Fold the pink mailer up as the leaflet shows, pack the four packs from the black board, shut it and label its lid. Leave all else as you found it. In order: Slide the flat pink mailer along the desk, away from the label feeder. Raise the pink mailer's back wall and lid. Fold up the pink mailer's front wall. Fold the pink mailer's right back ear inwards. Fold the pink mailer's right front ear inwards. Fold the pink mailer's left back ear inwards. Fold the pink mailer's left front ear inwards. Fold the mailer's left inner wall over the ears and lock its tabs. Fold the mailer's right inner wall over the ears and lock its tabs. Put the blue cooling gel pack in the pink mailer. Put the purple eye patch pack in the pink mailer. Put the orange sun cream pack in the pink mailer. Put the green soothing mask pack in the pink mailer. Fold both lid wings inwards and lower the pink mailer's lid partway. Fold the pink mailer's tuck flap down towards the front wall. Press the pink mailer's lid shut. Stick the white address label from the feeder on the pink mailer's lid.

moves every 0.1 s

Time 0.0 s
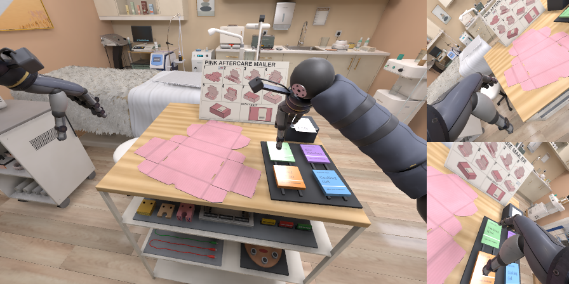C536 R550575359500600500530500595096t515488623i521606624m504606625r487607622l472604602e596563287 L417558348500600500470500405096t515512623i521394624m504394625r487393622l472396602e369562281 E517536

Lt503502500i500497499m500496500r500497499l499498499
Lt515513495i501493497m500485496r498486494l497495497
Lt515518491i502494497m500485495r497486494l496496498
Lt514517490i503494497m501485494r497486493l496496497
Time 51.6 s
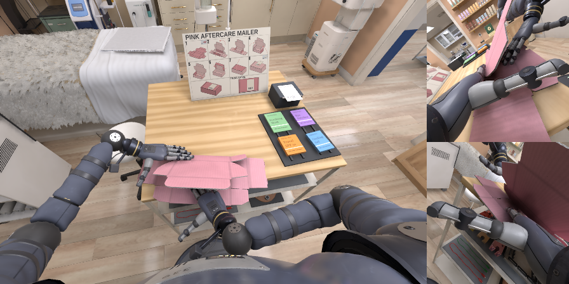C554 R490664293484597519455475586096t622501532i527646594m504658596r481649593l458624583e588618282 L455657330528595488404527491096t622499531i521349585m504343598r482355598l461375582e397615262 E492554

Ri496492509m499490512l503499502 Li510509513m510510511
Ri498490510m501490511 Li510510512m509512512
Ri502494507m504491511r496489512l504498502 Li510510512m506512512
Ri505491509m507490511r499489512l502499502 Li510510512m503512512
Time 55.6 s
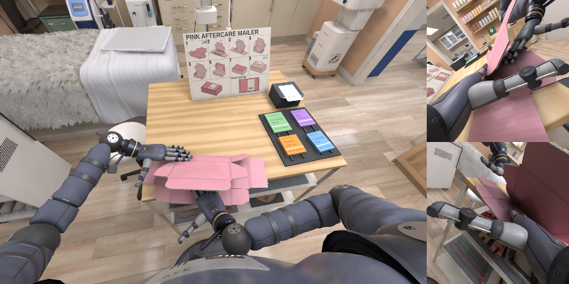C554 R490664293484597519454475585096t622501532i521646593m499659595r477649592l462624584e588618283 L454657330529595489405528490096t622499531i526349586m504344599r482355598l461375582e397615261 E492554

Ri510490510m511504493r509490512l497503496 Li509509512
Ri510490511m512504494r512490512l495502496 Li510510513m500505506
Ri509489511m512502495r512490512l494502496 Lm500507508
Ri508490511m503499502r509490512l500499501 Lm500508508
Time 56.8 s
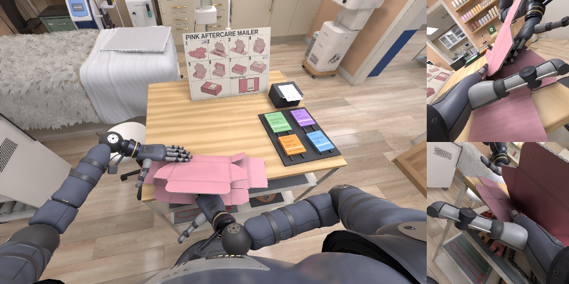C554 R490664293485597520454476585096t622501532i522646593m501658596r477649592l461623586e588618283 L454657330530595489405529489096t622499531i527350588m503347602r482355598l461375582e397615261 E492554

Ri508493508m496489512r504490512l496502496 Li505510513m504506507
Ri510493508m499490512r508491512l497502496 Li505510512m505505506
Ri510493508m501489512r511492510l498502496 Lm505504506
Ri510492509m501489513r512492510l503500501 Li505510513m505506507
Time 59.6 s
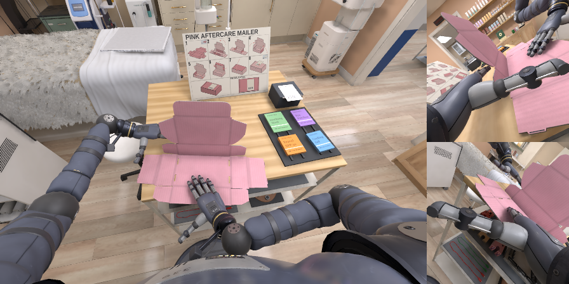C554 R490664293485597519454476585096t622501532i525648592m503659594r480650591l459625583e588618282 L449652352540592496409539488096t622499531i527356597m505346601r482355598l461375582e404610278 E492554

Ri507489512m503489513r510490512l504501498
Ri508489512m503489513r510490512l503500500 L501501503
Rr508490512l501498502
Ri503489511m497489512r504490512
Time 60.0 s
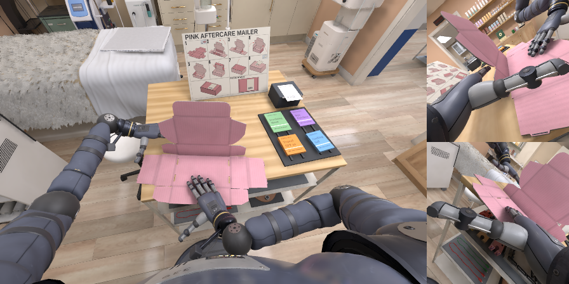C554 R490664293484597519456475586096t622501532i531646593m508658595r486649592l463624583e588618282 L450651352540592496409539488096t622499531i527356597m505347602r482355598l461375582e404609278 E492554

Ri499490511m493489512r500490512l499498502
Ri496490511m490489512r497489512l496497504
Ri494491510m488491510r495489512l495496505 L492501501500499501500
R503514495i494490510m488492509r495489512l495496505 L471500503500499502500
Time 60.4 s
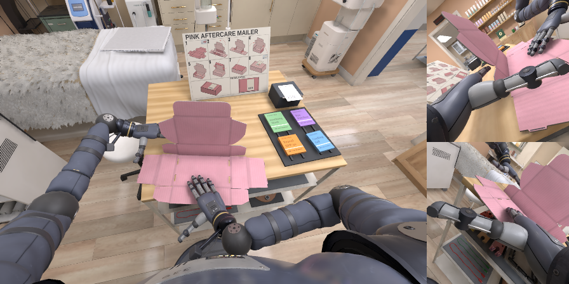C554 R490663293484597519455475586096t622501532i525645594m502658596r480648593l458623585e588618282 L447652352539592496408538488096t622499531i527356597m505347602r482355598l461375582e404609278 E492554

R503513496i496490510m491493508r498489512l497495505 L451500504500500504500
R504512497i500490511m494494508r501489512l499499500 L442500505499500504500
R505511497i504491509m500494508r506490512l502504496 L446501503500499506500
R505511497i508492509m504492510r510490511l507505495 L459501497503495510500e477493485
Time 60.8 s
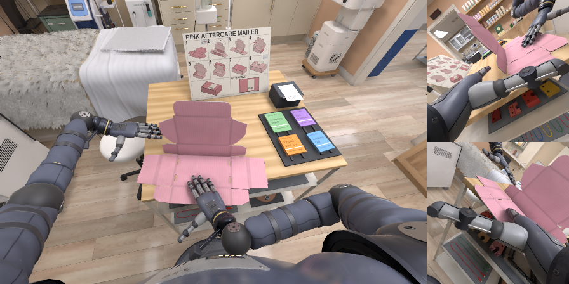C554 R490663293485597518454477586096t622501532i525644595m501657597r480647595l458623586e588618282 L424652354532595497406531486096t622499531i527356597m505347602r482355598l461375582e399602280 E492554

R504510497i510491509m507490512r512490511l509505495 L472503489506490513500
R503509495i509492508m507489512r512490510l503504495 L486504481508487515500
R501508494i506492508r508490511l499501499 L496505479509486515500
R500507494i501492508m500491510r504490511l497499501 L504510479508488512500
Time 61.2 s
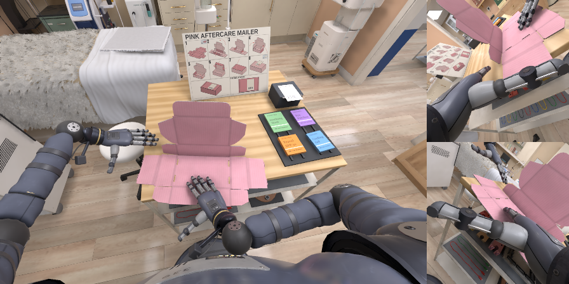C554 R491662293485597517456478587096t622501532i533642598m509655600r488646597l463626581e588617283 L418654347509599513405513471096t622499531i527356597m505347602r482355598l461375582e386606261 E492554

R501507495i494493507m495491510r497491509l498498502 L507516482506491509500
R501506495i489495506m491491510r492496504l499498502 L506519489504495505500
R501506495i489496504m488491509r489499500l500498502 L503517493
R504507496495496497500i489498502m489492508r489498501 L501511489500497500500
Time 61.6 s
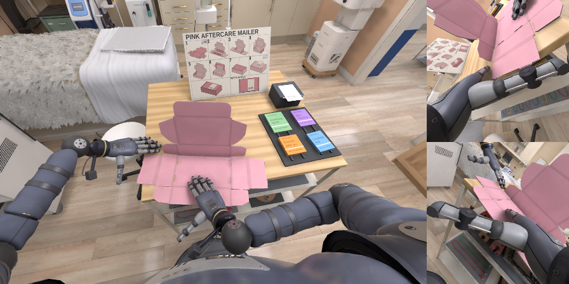C554 R490661292486598515453480586096t622501532i523642599m500655600r478645597l461624584e588617283 L420660342503598519407510464096t622499531i525355595m503344600r482355598l461375582e384608251 E492554

R507507498495494497500i492499500m493493507r493498501e508490509 L501507482499495500500i501500499m501500499
R508507500495493498500i499500499m500494506r500498501 L500505478499495501500i503500499m503500499
R507507501496493498500i507501498m508495506r508498502 L499504478499495502500i505501501m505502502
R506507500496493498500i511501498m512493507r511497504 L497503478499494501500i506506506m505506507
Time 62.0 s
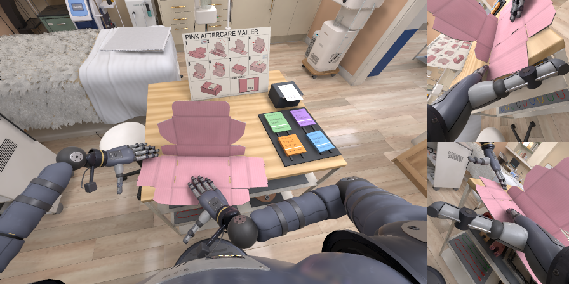C554 R492661292485598514444480581096t622501532i524644596m501656599r479646595l461623584e591613286 L419660333501598519411510455096t622499531i525353592m505343597r482355598l461375582e380607241 E492554

R504506500496493498500i511500499m512490510r512496506 L495503477499493501500i508510511m504510511
R502505500496492498500i509499501m511489512r511496505 L493504477498493501500i509511511m502509511
R502506500496492498500i500499502m509492509r507496505 L493506479498494502500i510508508m499508509
Ri495500501m503493508r501496505 L495507486m496507508
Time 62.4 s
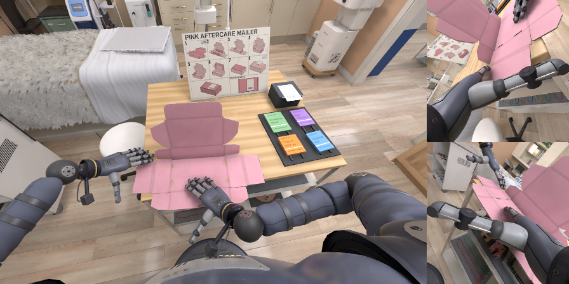C554 R493661293483598512437480575096t622501532i532643596m511654601r490645597l461623584e595610287 L416659326500598520417511445096t622499531i527358598m506347603r482355598l461375582e376604231 E492554

Ri494500501m496491510r493496505 Li509505505m494507507
Rm489490510r489496505 Li508505505m495506506
Rm488489511r489496503 Li507504505m496505505
R501505500m489489510r489500498 L499503495i506503503m499504503
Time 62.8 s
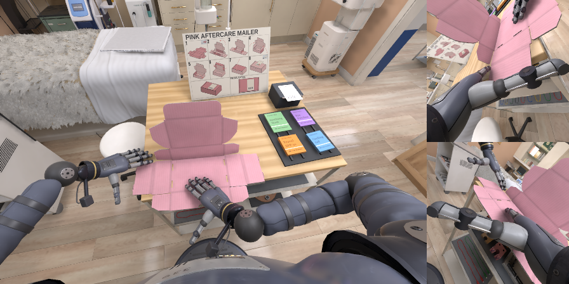C554 R493661293483598512436479574096t622501532i527643597m503653602r481644599l461623584e596609288 L417659325500598520417512445096t622499531i529357597m501348603r482355598l461375582e376603230 E492554

R503495501495500496500m490489510r490503495 L499487490497502502500i504503503m503502503
R504484502495499496500m494490510r494504494 L501473481497502500500i502501501m507501501
R509480506498496496500m500493507r502504494e506482515 L511478465498502497500i498499498m506498498
R515482511500493496500m508502499r507503497 L521492450498502494500i496498498m501497497
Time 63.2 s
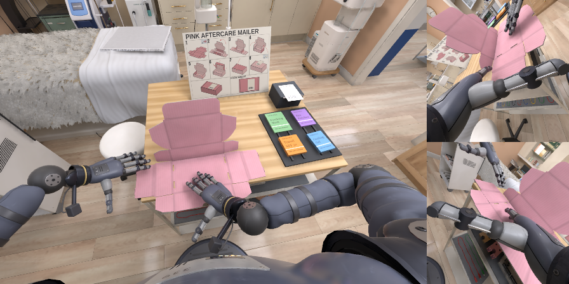C554 R496654294486599510432484572096t622501532i527643597m498644611r476646595l461623584e598605290 L420651313504598517416512446096t622499531i530358599m507348604r482355598l461375582e371595223 E492554

R520489516501490496500m508508493r507502498 L527500444497502492500i496498498
R523496520502488496500m505508492r504501498 L527503444497502491500m498499499
R524500522503487496500r502500500 L527505444497502491500m499499498
R524500522503487496500m500502497r501501498 L527505444497502491500m499498497
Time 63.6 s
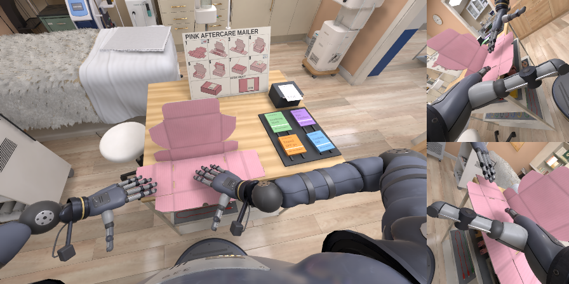C554 R506652303491599511419486558096t622501532i527643597m505653603r482646597l461623584e607592293 L431652289517598513417521448096t622499531i527356597m505348604r482355598l461375582e368583209 E492554

R524500521503487496500 L527504443497502491500m500496495
R524500521503486496500e517466501 L528505444498501491500m500495494
R524500521503486496500e514466502 L535508452498500492500m500497496
R525500522503487496500e510468502 L542511463498499494500
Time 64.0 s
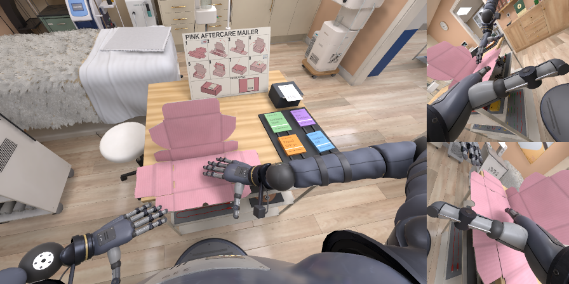C554 R515652311494599514410488541096t622501532i527643597m504653602r483645597l461623584e615578293 L443654269528595511420529448096t622499531i527356597m505344599r482355598l461375582e372579194 E492554

R525500522503487495500 L549514479499498496500m500501502e522530485
R523501521503488496500 L555515492500497497500m500503503e540549479
R518507516503491497500 L558515499500497498500m500502502e557557475
R513513511502494498500 L558515500501496499500m500498497e565552476
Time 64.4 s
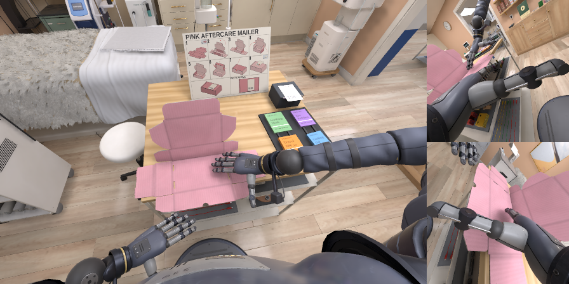C554 R526654320497598518403492524096t622501532i527643597m504653602r483645597l461623584e618566294 L469662263532594512424533444096t622499531i527356597m505349605r482355598l461375582e388597185 E492554

R506517505 L557516501501496499500e568542480
R502517502500499499500 L551514501501496499500
R500511500 L531508501m500496495
Rm500498502
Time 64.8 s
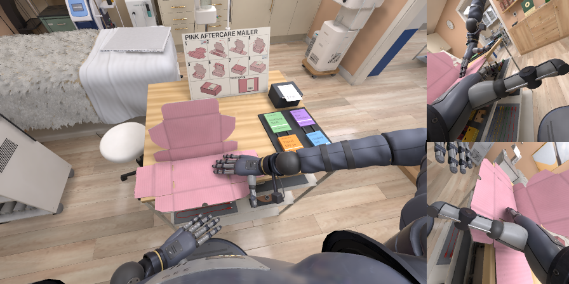C554 R526659321496598519403491522096t622501532i526646594m504656599r483645597l461623584e616568295 L486666263532594514426534441096t622499531i527356597m505345600r482355598l461375582e412611178 E492554

Ri500496504m501496505 Lm500498497
R499503500i501494506m502493508 Lm500501500
Ri501493508m503494508 Lm500502502
Ri501493508m503493508 Lm500502503
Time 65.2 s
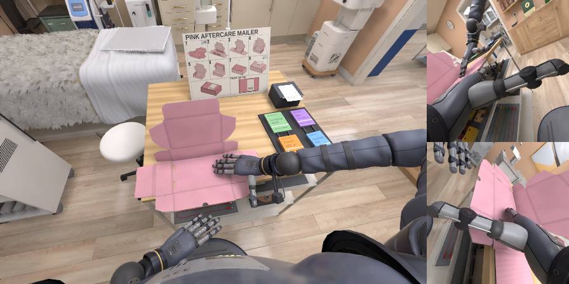C554 R526659321495598519403490522096t622501532i527643597m504654602r483645597l461623584e617569294 L486666263532594514426534441096t622499531i527356597m505345600r482355598l461375582e412611178 E492554

Ri502494507m504493507 L500500499
Ri502493507m504496504 L500500498
Ri501494506m504497502
Ri501496505m503497502 Lm500500499
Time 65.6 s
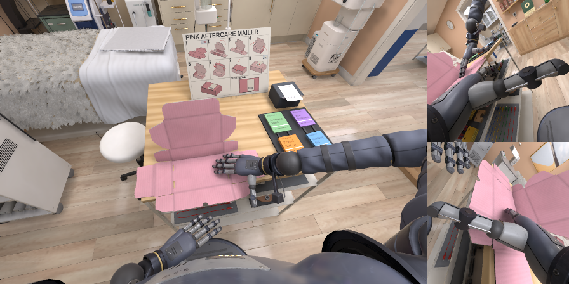C554 R526658321494598519403490522096t622501532i527642598m505653603r483645597l461623584e617569294 L486666262532594514426534441096t622499531i527356597m505346602r482355598l461375582e412610178 E492554

Ri500497503m502498501
Ri500497503m501498502 Lm500500499
R501505500i500504495m500498504 L507505504500498499500
R501506501499499496500m500496506 L520513511501496498500m500500501
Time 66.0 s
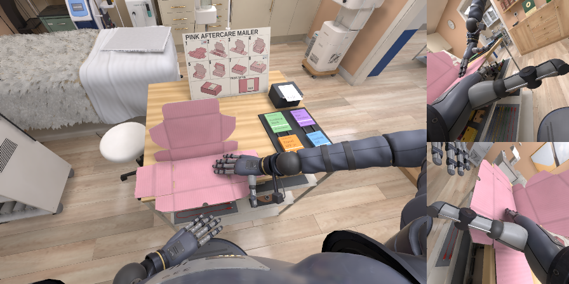C554 R526659321494598519403490522096t622501532i527644597m505654601r483645597l461623584e617569294 L487667263532593515427534441096t622499531i527356597m505347601r482355598l461375582e413611178 E492554

R501507503i501504495m499495506 L526516519501495498500
R501507503500499497500i502504494m500493508 L521514525501495499500
R501507503i501501498m499494506 L511505526501496499500
R501507503499500496500i500498502 L502494521m500500499
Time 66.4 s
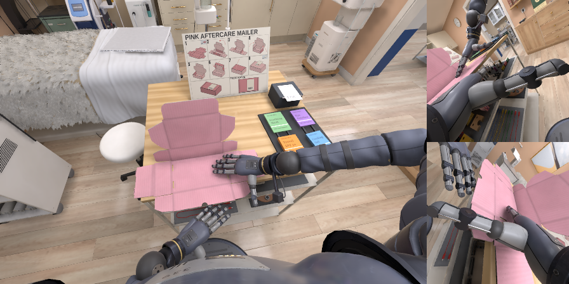C554 R526660322494598520402490519096t622501532i528648590m505657598r483645597l461623584e616569295 L496672273533592519432537436096t622499531i527356597m505346602r482355598l461375582e425619182 E492554

R501508504498499496500i499496505 L498483514500500500500m500499499e511505503
R501508504i498493508m498489512 L497475507498500502500m500500499
R502508503499500496500i498492510 L498470505497500503500r499499499l499500499
R503509503i499492510m500489512 L498468508496501504500r499498498l497497496e509506507
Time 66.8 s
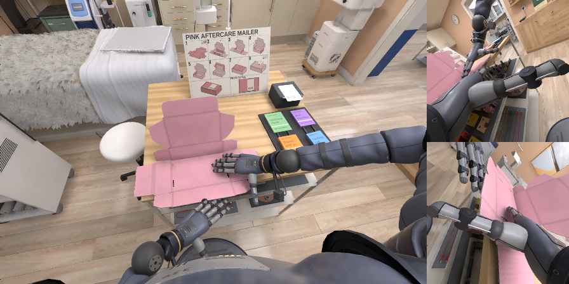C554 R526660323491598520402488517096t622501532i526648591m502657598r482645597l461623584e616568296 L495662276530594515431532435096t622499531i527356597m505347602r482355598l461378586e431620183 E492554

R504512504i501492510m502490512 L495469515496501506500l496498496e499514522
R504513504498500494500i503490511m504490511 L493471522495501507500e495521535
R504513504i504490512m506489512 L493475527494501508500r500501501l498497496e495524546
R504513504499500493500t500499499i505490512m507489513 L493480531495501508500l499494492e493523555
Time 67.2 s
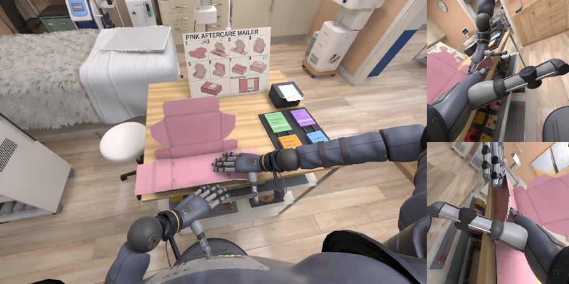C554 R526661325490598520402487516096t622501532i528647592m504657598r482645597l461623584e616568297 L492651284520598505427519434096t622499531i527356597m505347601r482355597l461380588e431628196 E492554

R505514502499500493500i504489511m507489512 L493489533496501506500l499493490e489518555
R504514502498499493500t499497498i502490511 L493501534497500504500l497492490e484512550
R504515502i501490512m505489513 L494511531497500503500l496497496e488506538
R505516502499499492500t499498499i499490511m503489512r499503495 L494518525497500503500l494502502e495504526
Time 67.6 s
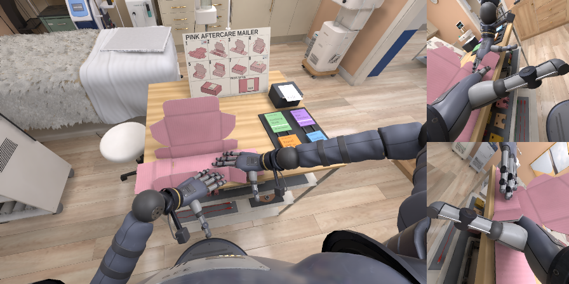C554 R527662326489597519402486515096t622500530i530649590m507659595r483646596l461623584e615567298 L490652296515599502425513435096t622499531i527356597m505347601r488355597l461373579e427633216 E492554

R504515501i496490512m500489513r499504494 L495518518497500503500r494500500l497506508e500503516
Ri495491512m497492511r498504494 L497515511496499503500r489501502l495506507e502502510
Rt501501501i496491512m497493509r498504494 L498512508r489503504l495509510
Ri498491512m497494508r499504494 Lr489504505l495508509
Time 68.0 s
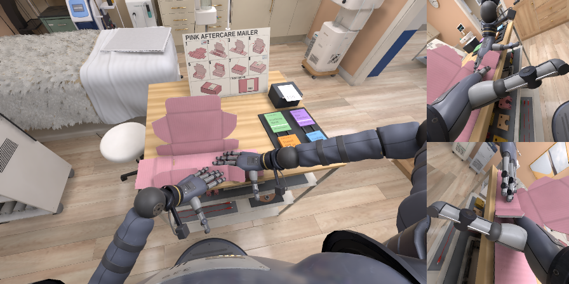C554 R527663327487597519402485514096t622503533i524650589m504660594r481649593l461623584e614567299 L490653299514599506425515436096t622499531i527356597m505347601r489355598l460376583e425633218 E492554

Ri502491512m497494509r500501498 Lr489501501l494503503
Ri505491512m498494508r501499501 Lr488498496l493499497
Ri508490513m499493510 Lr488497495l494498496
Ri510490512m500490513r501502497 Lr488497495l496498496
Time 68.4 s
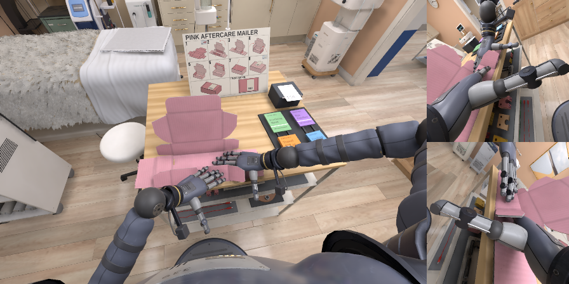C554 R527663327488597519402485514096t623505534i525650588m504660593r482648594l461623584e614567300 L489654299514599505424514436096t622499531i527356597m505347601r488353594l457373579e425633218 E492554

Rr501504494 Lr489500498l498498496
Ri510490512m500490513r501504494 Lr489503503l501499499
Rr501504494 Lr490507508l503501502
Rm500490513r499500500 Ll505502504
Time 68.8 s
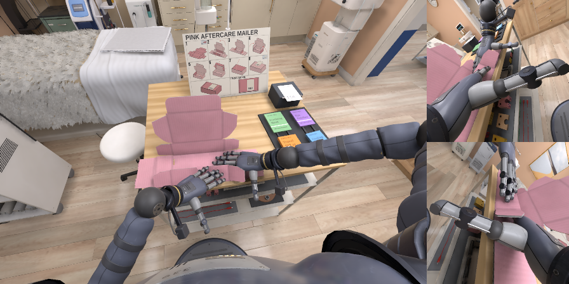C554 R527662327488597519402485515096t623505534i527650589m505660593r483651589l461623584e614567299 L489654299514599505424514436096t622499531i527356597m505347601r488352593l459372577e425633218 E492554

Rm499490513r499498503 Lr489506508l506505508
Rr499496505 L498508505r489505507l505507510
Rm498490513r500497504 Lr490507508l501508510
Lr490508509l495506506
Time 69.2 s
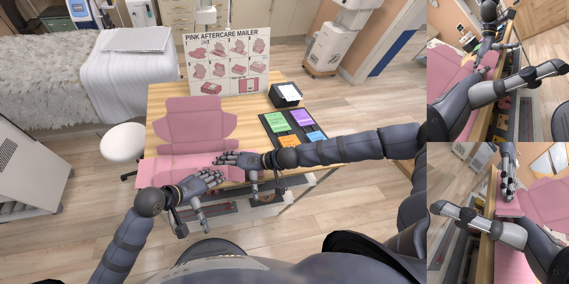C554 R527662327488597519402485515096t623505534i527649589m505660593r482648594l461623584e614568299 L490654299515599505425514436096t622499531i527356597m505347601r489353596l465376585e425633219 E492554

Lr489505506l493502501
L499503497494498502500r489505505l492500498
L501492485495497500500r489502501l492500499
L504489473498497498500r489499497l493502500
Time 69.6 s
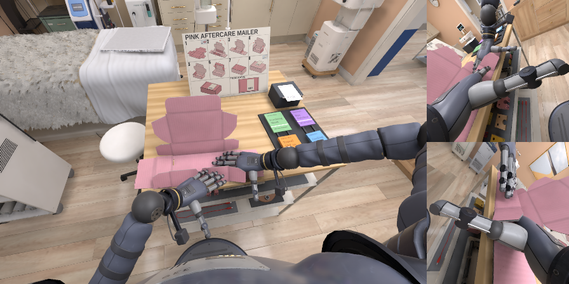C554 R526662326487597519402484514096t623504534i527649590m504659594r482647594l461623584e614567298 L490652295515599504425514435096t622499531i527356597m505347601r482355598l457377584e425633215 E492554

Ri500499502m500496506r501497503l499500501 L506497464502498495500r491500498l501501501
Ri500499501m500495507 L507505464506499491500r499500499l505501502
Ri501499501r501497503 L506508471509499488500r506501502l507499501
Ri504497505m501492510r502495507l499500499 L503507482508498490500r508500502l504499500
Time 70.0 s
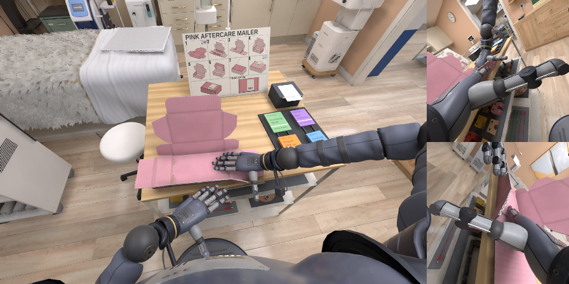C554 R527662327489597520402486514096t623504533i525651587m503660593r481647594l461623585e614568298 L493652280529595515430531436096t622499531i527356597m505347601r479355596l462377585e419625196 E492554

Ri507496506m502491512r503493508l499501498 L500504493
Ri509494508m503490513r504491510l499502497
Ri510491511m503490513 L500501501l499500500
Ri509490512m503489513r504489511l499503496 L500501501
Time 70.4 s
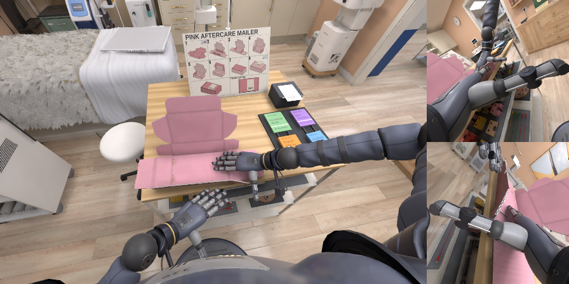C554 R527662327488597520402485514096t623504533i528650589m506659594r483646596l460623585e614568298 L493652279531594517431534436096t622499531i527356597m505347601r482355598l462377585e417622192 E492554

Ri508490512m501489513r502489511
Ri507490512m500489513r501489511
Ri506490512m498489513r500490510l500501499e491502509
Ri504490512m497489513r499491509e493505506
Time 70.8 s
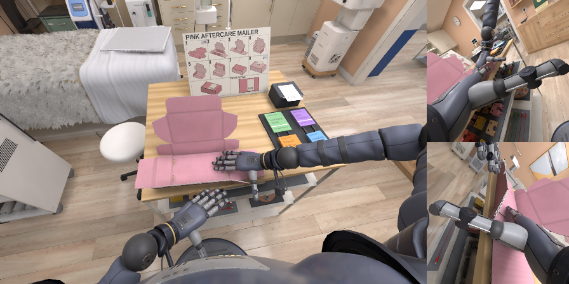C554 R526661327488597520402485514096t623504533i528648591m505658597r483644599l459625583e615568297 L493652279531594517431534436096t622499531i527356597m505347601r482355598l461377585e417622192 E492554

Ri503490512m496489512r498492508e495508503
Rm497489512r498494506e495510502
Rm498489512r499495505e497511500
Rm499489512r501497503e498514497
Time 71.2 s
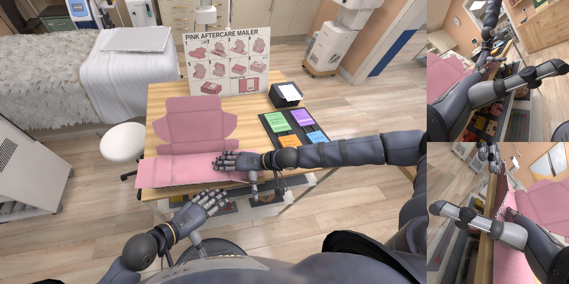C554 R526661327487597521402484514096t623504533i526648592m503657597r481643599l459625583e616571295 L493652279531594517431534436096t622499531i527356597m505347601r482355598l461377585e417622192 E492554

Ri507491510m501489512r503498502e499516495
Ri508491510m502489512r504500500e499518494
Ri509491510m502489512r505500499e499520492
Ri508489512m502489512r504501499e499522490
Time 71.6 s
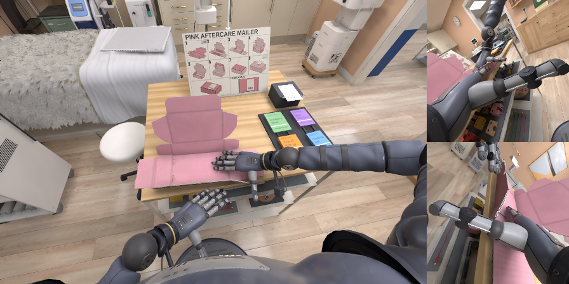C554 R526661327487597521402484514096t623504533i528648591m505657597r484645598l459625583e618576290 L493652279531594517431534436096t622499531i527356597m505347601r482355598l461377585e417622192 E492554

Re499521490
Ri506489512m500489512r499500501e498523489
Ri505490512m498489512r496499501e497523489
Ri504490512m497489512r494499501e496524488
